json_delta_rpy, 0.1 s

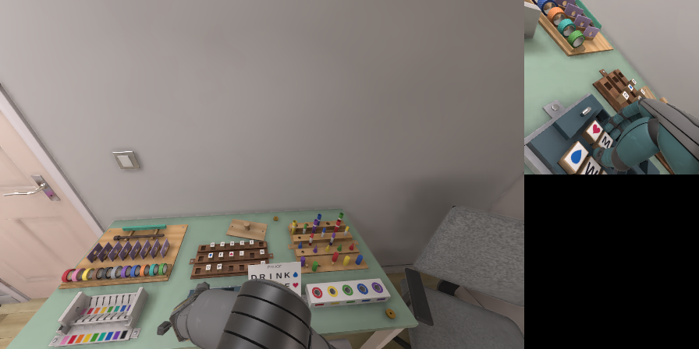R 313 323 41, 0 0 -100, 100 3 0, 24, tips 13 21 105, 18 58 105, 3 57 105. Base. Camera 28 152 723, 84 -8 -53, -9 -100 0

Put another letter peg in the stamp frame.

{"arm": {"grip": 0.31}}
